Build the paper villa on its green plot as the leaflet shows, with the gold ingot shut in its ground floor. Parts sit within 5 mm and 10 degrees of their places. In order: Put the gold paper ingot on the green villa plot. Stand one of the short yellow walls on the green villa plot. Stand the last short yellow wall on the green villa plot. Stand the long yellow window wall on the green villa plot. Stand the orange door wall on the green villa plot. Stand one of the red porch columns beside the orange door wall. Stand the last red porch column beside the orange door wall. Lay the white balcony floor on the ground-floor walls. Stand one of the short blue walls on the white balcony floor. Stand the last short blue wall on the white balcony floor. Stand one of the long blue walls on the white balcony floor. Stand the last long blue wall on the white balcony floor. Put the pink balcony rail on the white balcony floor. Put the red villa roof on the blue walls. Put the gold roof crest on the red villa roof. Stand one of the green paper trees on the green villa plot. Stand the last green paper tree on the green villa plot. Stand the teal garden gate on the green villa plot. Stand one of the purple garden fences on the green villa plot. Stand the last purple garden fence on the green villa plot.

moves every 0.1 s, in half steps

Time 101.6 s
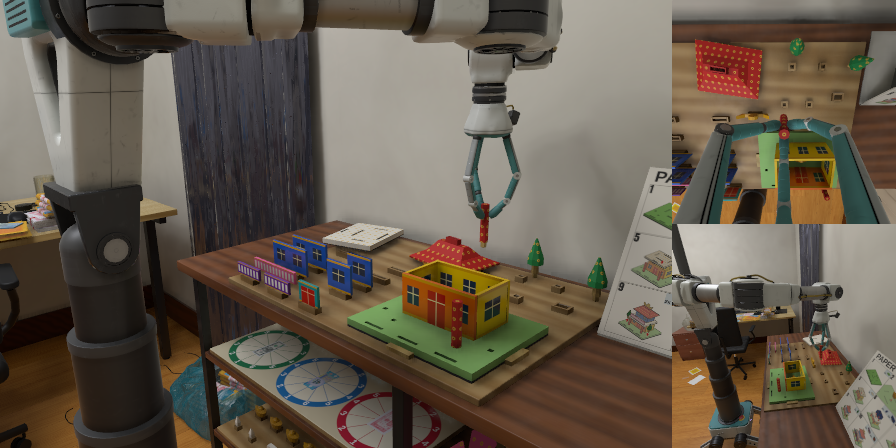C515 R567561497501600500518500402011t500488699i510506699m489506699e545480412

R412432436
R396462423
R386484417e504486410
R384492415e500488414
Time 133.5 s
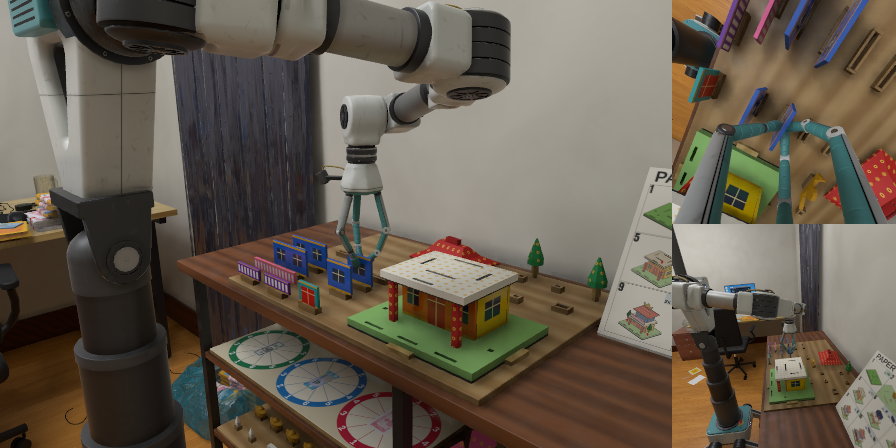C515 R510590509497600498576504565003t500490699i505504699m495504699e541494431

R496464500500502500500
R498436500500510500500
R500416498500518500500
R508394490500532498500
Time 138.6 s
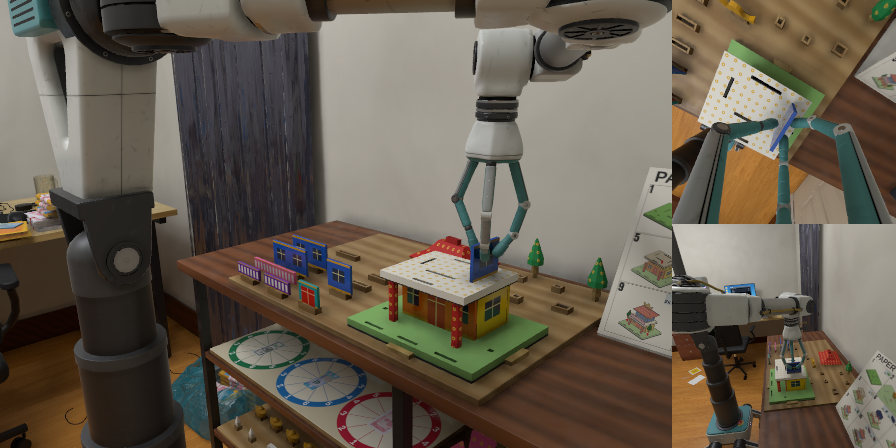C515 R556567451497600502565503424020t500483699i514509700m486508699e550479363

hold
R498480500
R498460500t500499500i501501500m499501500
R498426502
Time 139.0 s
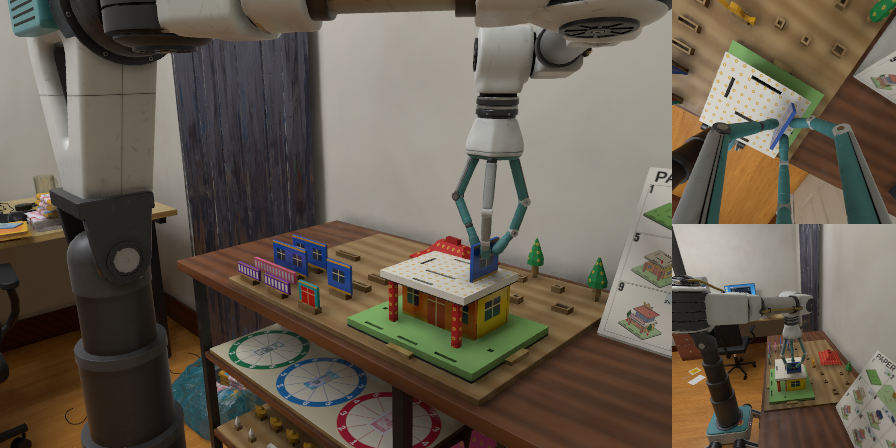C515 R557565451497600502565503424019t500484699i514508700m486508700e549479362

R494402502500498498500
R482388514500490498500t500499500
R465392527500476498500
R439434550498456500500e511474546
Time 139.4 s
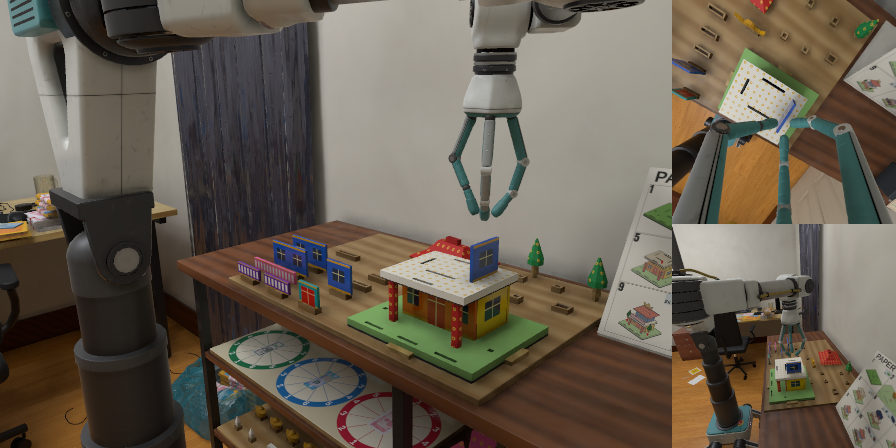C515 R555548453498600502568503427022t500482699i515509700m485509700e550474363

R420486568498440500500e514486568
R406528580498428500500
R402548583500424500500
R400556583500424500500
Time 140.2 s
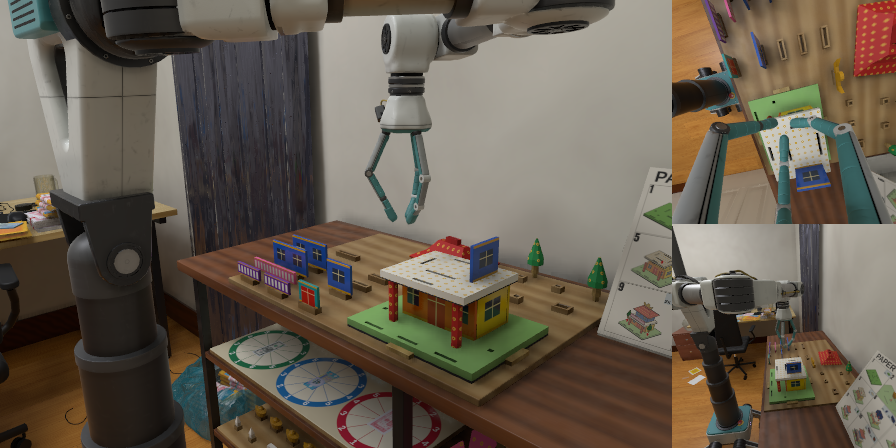C515 R525559478498600499600502498022t500482699i515509700m485509700e553477395

R402558581502424502500e483528610
R402558581502424502500
R404556582500426500500
R410558576500432500500
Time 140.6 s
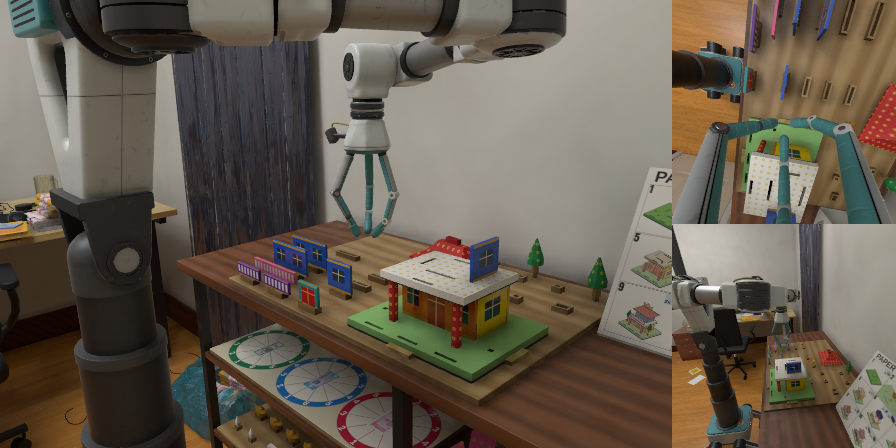C515 R510569492497600498591503541022t500482699i515509700m485509700e549482415

R420556566502442502500
R445550545502460502500
R467542523502476502500
R486528510
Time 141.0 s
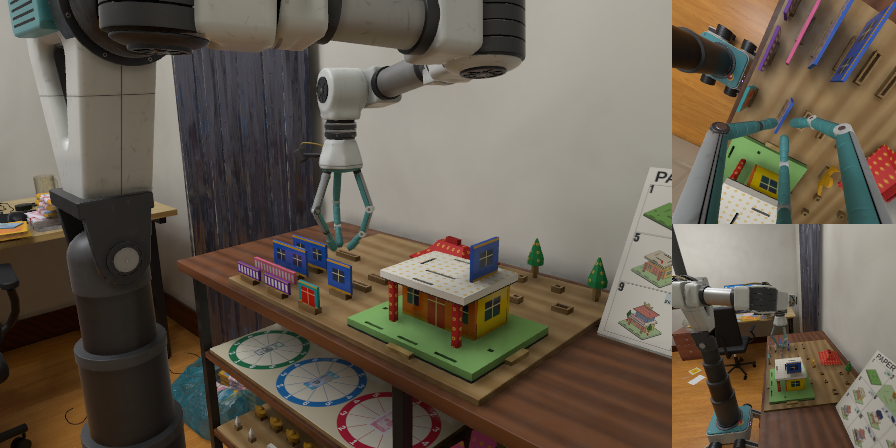C515 R499578501497600497577504564022t500482699i515509700m485509700e544487427

R494518502
hold
R498502500
hold
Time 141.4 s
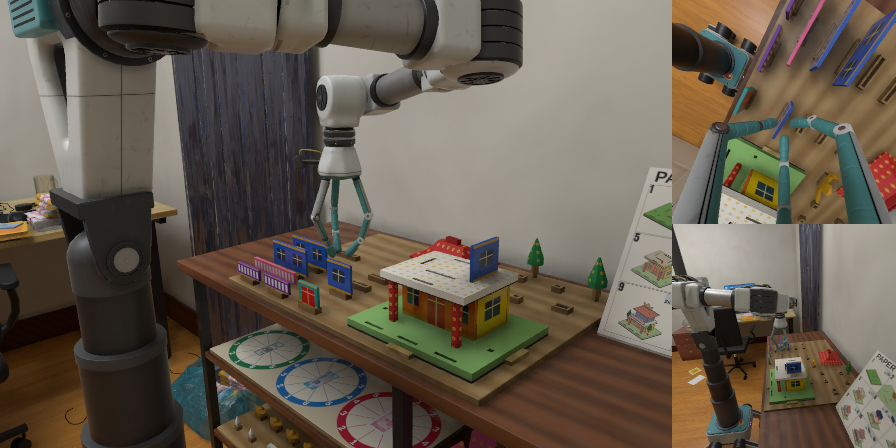C515 R499581501497600498576504565022t500482699i515509700m485509700e544489427

hold
hold
R498510500
R498522498500500498500
R498536498
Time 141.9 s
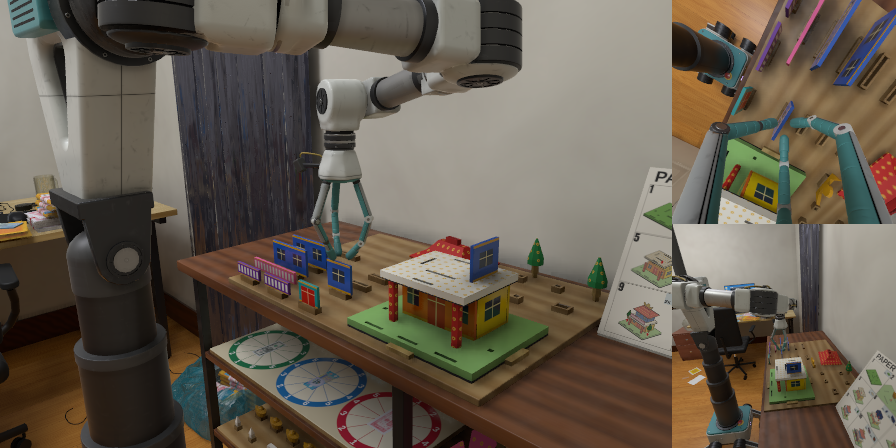C515 R499583501497600498576504565022t500482699i515509700m485509700e544490427

R498540500
R498538500
R498532500
hold
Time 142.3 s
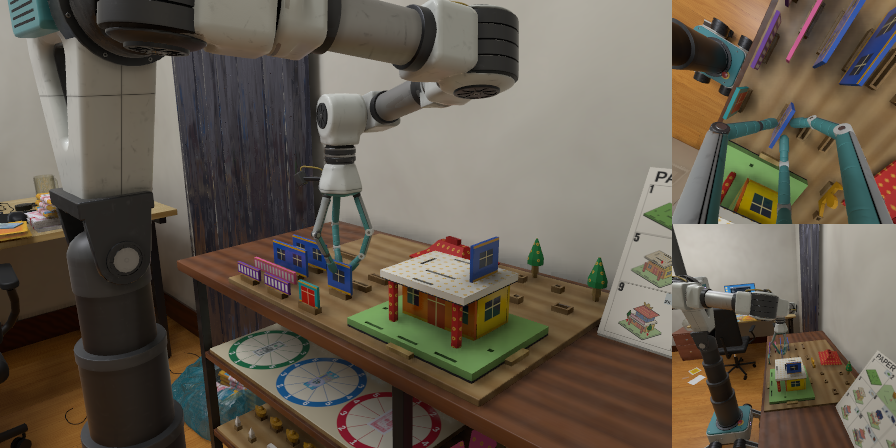C515 R499589501498600497576503565022t500482699i515509700m485509700e543493428

R496508500
hold
Rt500503500i497498500m502498500
Rt500505500i495497500m504497500
Rm504497500
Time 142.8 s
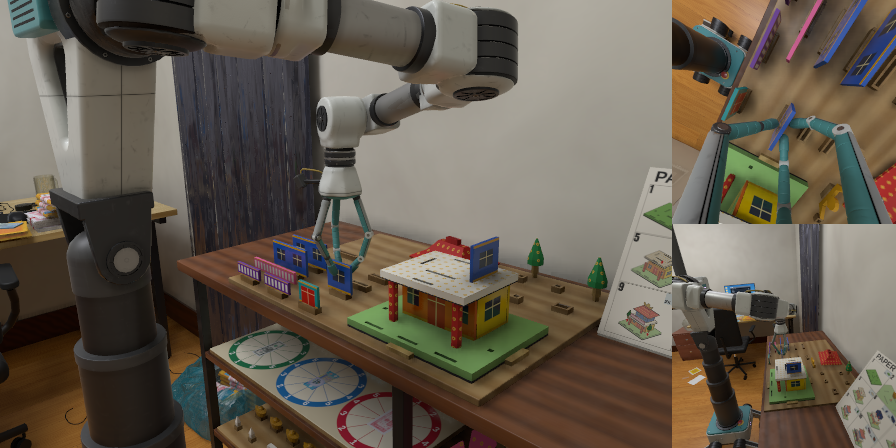C515 R499590501498600498576503565017t500485699i512507700m487507700e543494428

Rt500505500i495497500m505498500
Rt500505500i495497500m505498500
Rt500505500i495497500m505497500
R498500500t500499500i500499500m505497500
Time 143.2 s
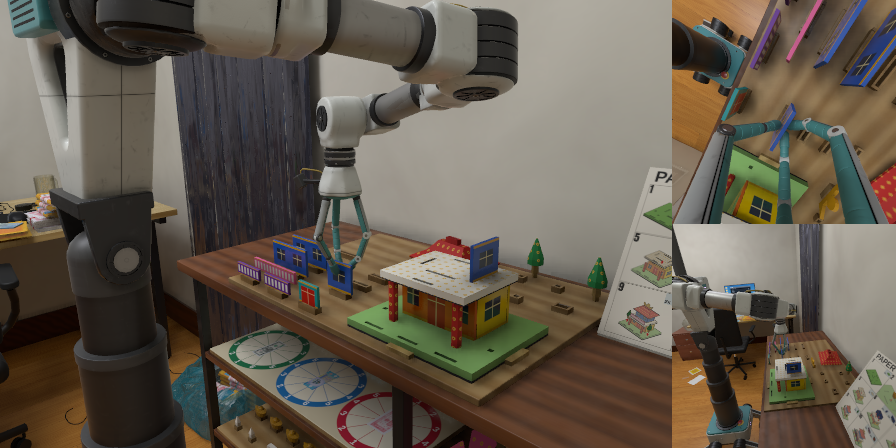C515 R499590501498600498576503565007t500489700i508505700m492506700e543494428

Rm505496499
Rt500503499i497498499m502498499
Rt500509498i491495497m506496497
Rt500512496i487492495m510493495
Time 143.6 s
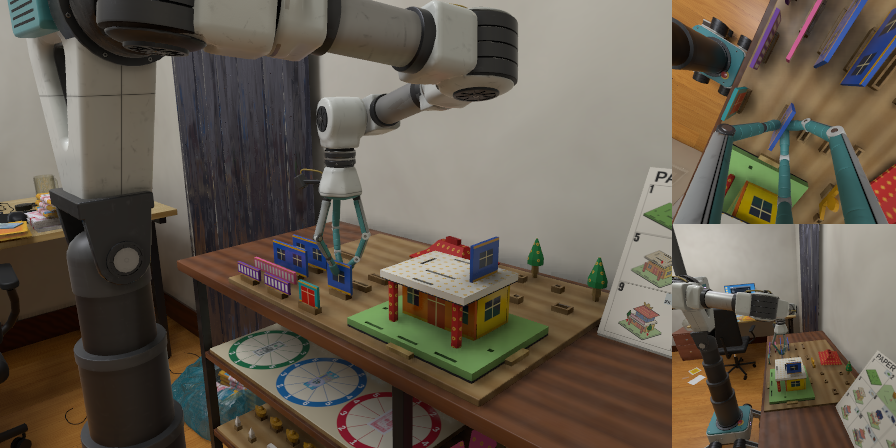C515 R499590501498600498576503565004t500489700i506505700m495504700e543494428

hold
Ri490492495
Rm509493496
Rt500509497
hold
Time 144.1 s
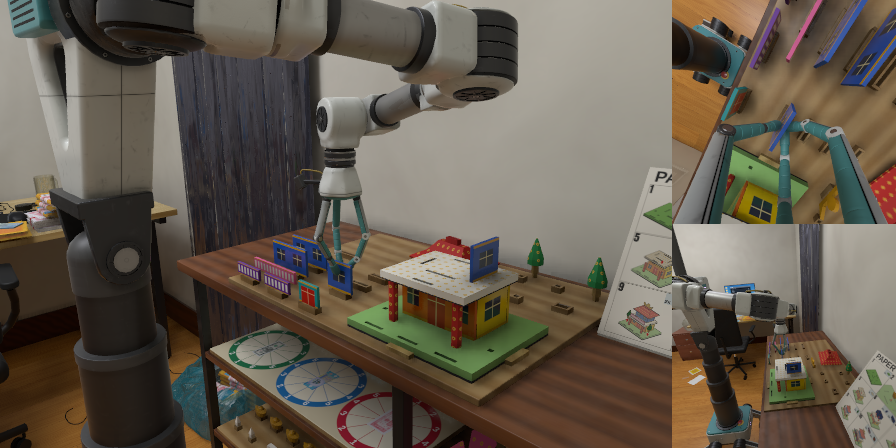C515 R499590501498600498576503565002t500490699i505504699m495504699e543494428

hold
R496482500
R498466500500502500500
R504444496500514500500
R514432486500528500500
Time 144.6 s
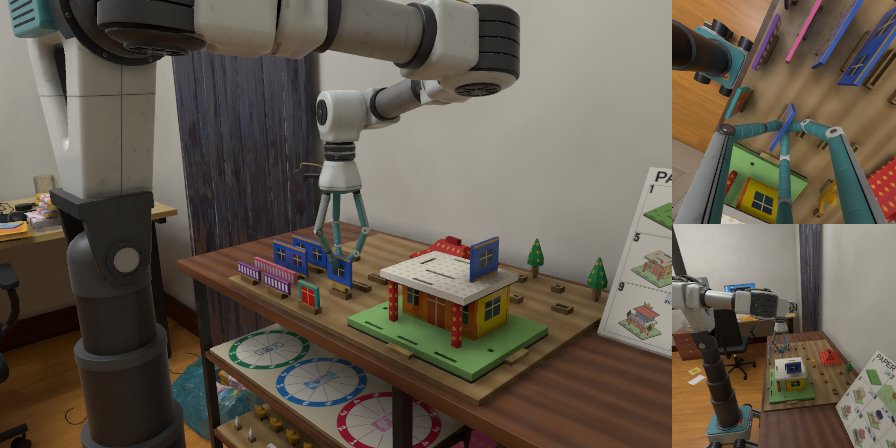C515 R499586501498600498577503564002t500490699i505504699m495504699e543492427

R537426473500548498500
R553428459500562498500
R567430450500572498500
R571432444500576500500
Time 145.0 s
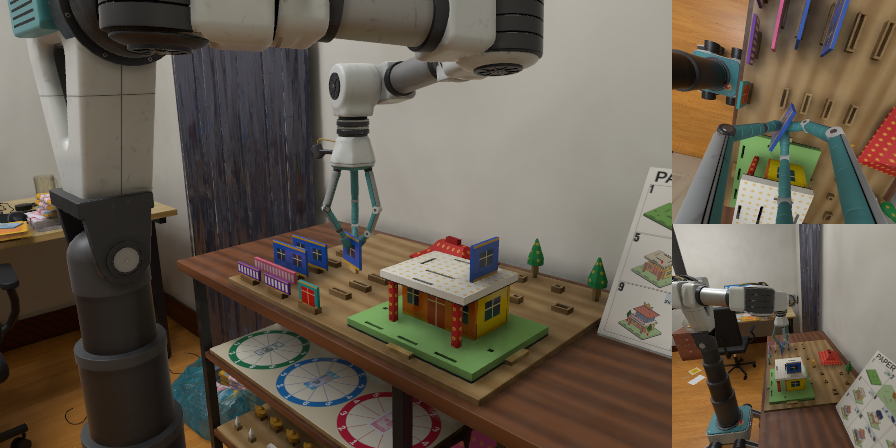C515 R507574495498600499593502537002t500490699i505504699m495504699e548486418

R573432444500578500500
R573432444500578500500e520464413
R573432446498578500500e516460416
R573432448500578500500
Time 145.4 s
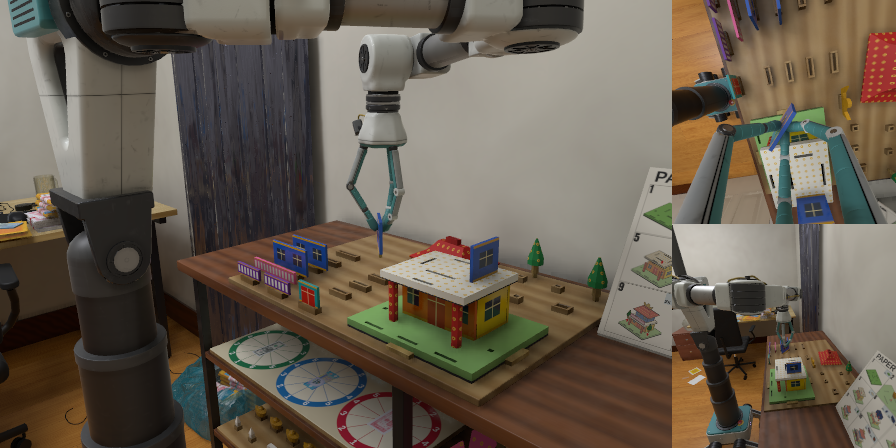C515 R520563486497600501600503493002t500490699i505504699m495504699e552480403

R571434446500578500500
R569440448500578500500
R565460452500576500500
R557486457498572500500
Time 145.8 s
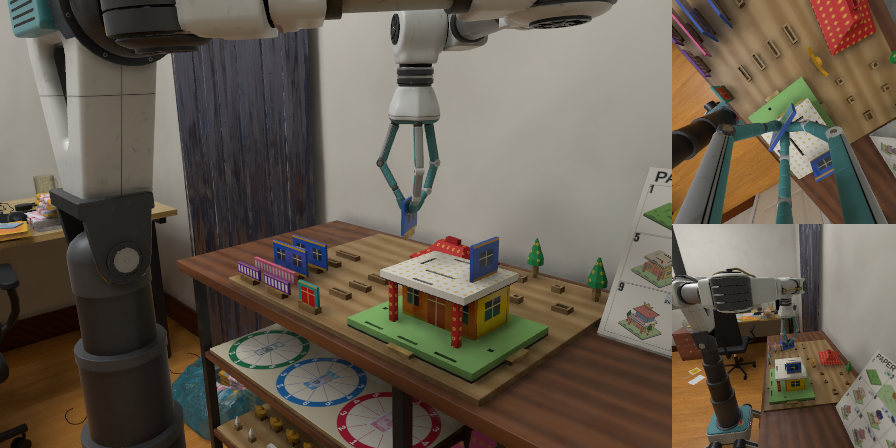C515 R532554477498600502587503451002t500490699i505504699m495504699e553475390

R541518469498560500500
R525538481498546500500
R510544490500532500500
R502538496500520500500
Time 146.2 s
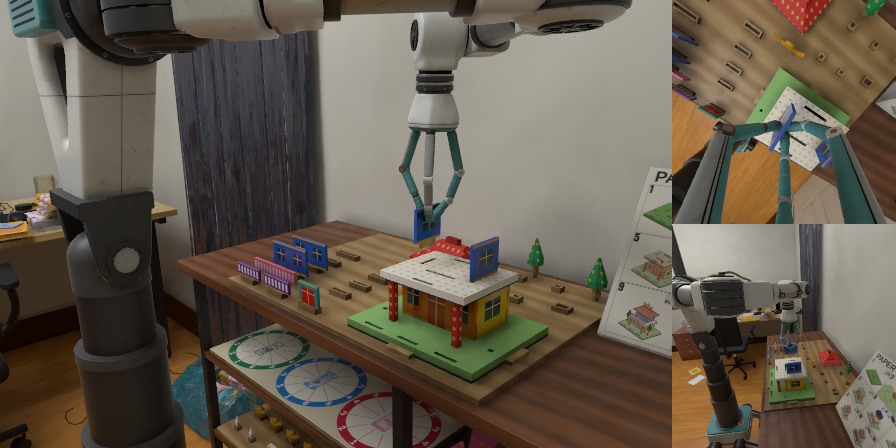C515 R538558473497600502568503427002t500490699i505504699m495504699e553477384

R498524500
R496514500500504500500i492492496m509492496
R496508500
R498504500
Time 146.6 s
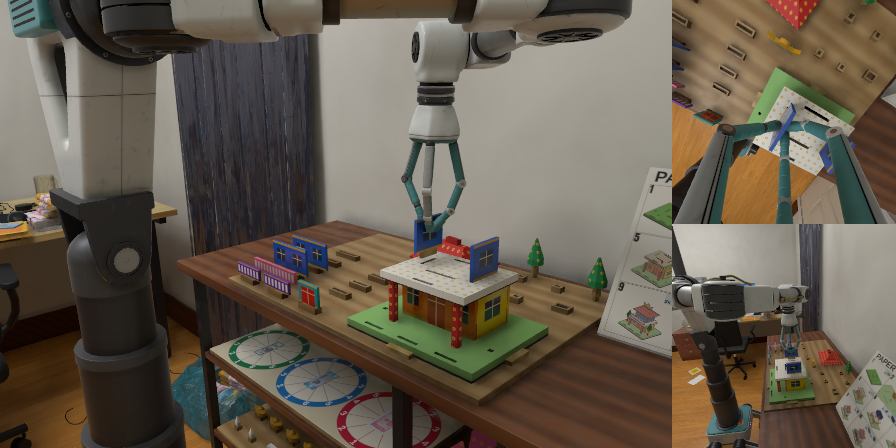C515 R538562473497600502565503424002t500490699i505504700m495504699e553479384

Rt500510497i490493496m509493496
hold
hold
hold
R496498500
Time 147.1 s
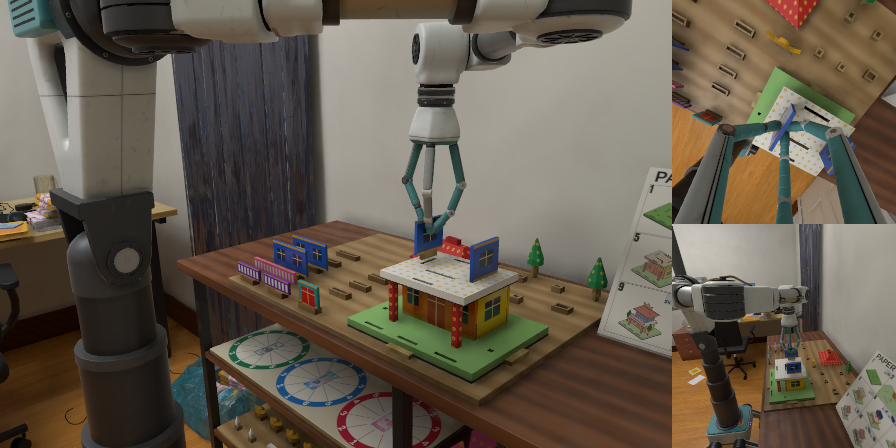C515 R538562473498600502565503424002t500490700i505504700m495504699e553479384

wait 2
R496502500500500498500
R496506502500500496500
R496508502
R496508502
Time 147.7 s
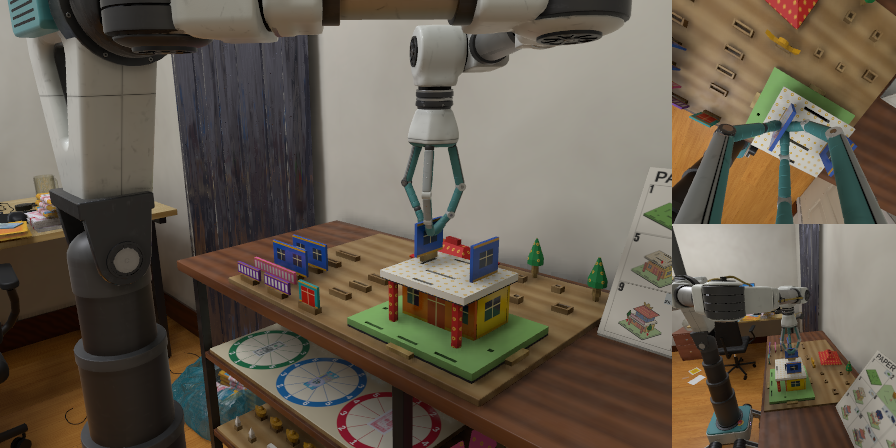C515 R538563473499600502565502424002t500490700i505504700m495504699e553479385

R496508500
R496508500
hold
hold
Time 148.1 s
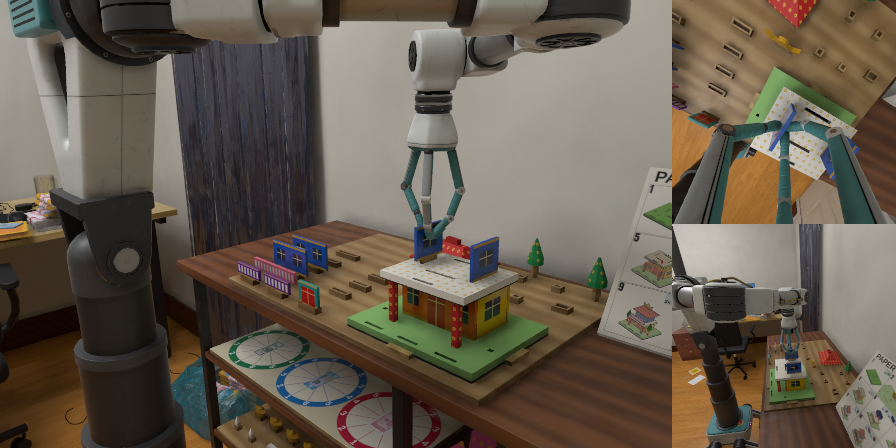C515 R538565473499600502565502424002t500490700i505504700m495504699e553480385

hold
hold
R498506500
R498512500t500507498i492494497m507495497
R498512500t500502499i497498499m502498499
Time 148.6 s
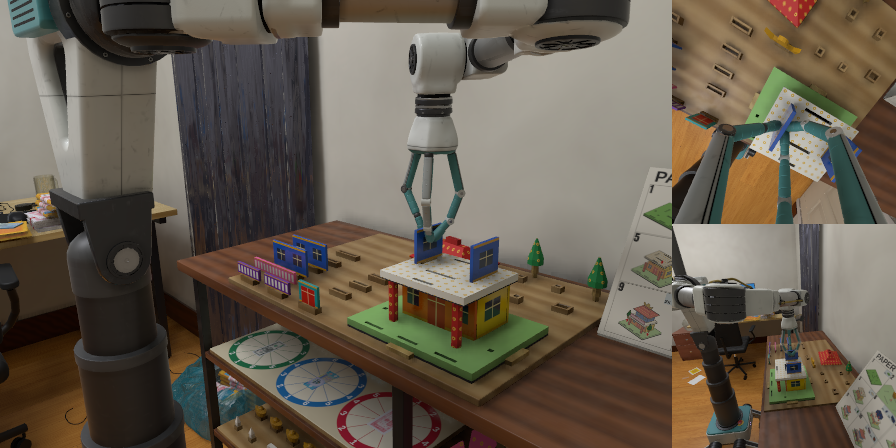C515 R538566473499600502565502424003t500489700i505504700m495504699e553481385

Rt500499500i501500500m499500500
Rt500499500i501501500m499501500
Rt500499500i502501500m498501500
Rt500498500i502501500m498501500
Rt500494500i507503500m493503500
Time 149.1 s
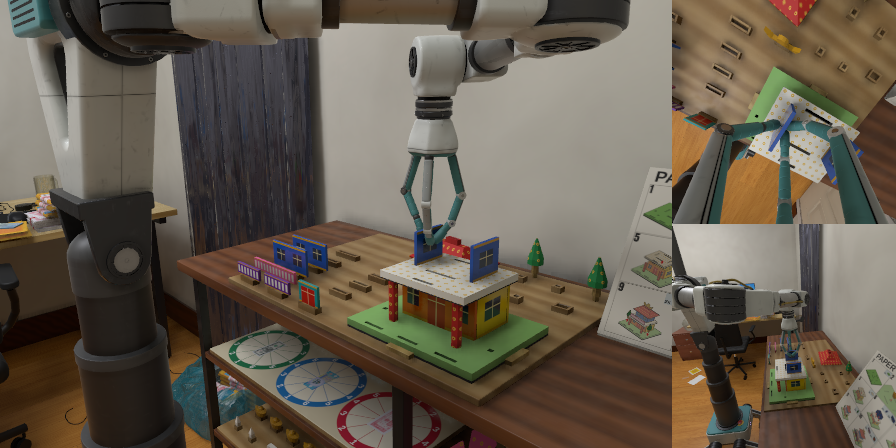C515 R538567473499600502565502424009t500486700i507506700m493506700e553481385

Ri507503500m493503500
Rt500498500
Rt500501500
Rm499500500
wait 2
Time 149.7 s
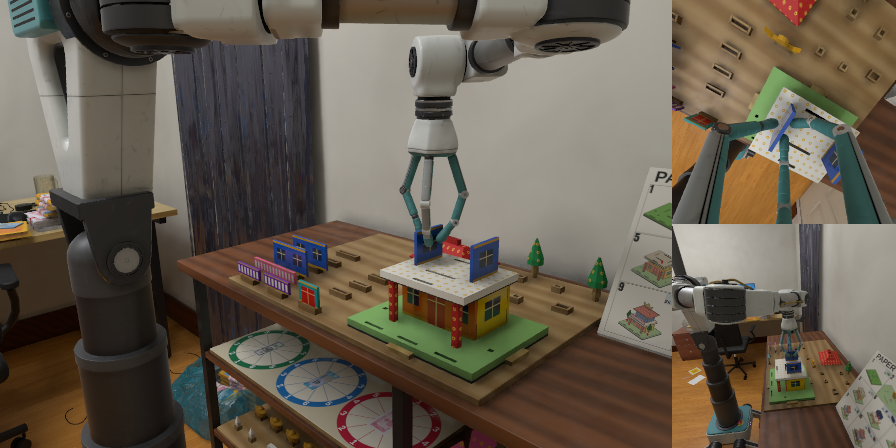C515 R538567473499600502565502424020t500484700i514509700m486508700e553481385

R496480500
R496458500t500499500i501500500m499500500
R496422500e500462492
R494398504500498500500
